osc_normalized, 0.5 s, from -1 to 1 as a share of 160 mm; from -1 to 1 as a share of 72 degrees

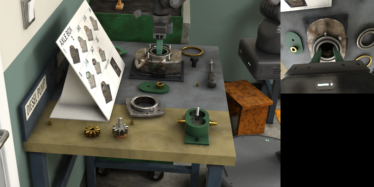R 567 146 932, 0 0 -100, -16 -99 0, 40. Base. Camera 775 1700 1608, -8 -87 -48, -100 8 2

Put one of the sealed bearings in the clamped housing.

[-0.001, 0.001, -0.253, 0.000, 0.000, 0.000, 0.04, 0.000, 0.000, 0.000]
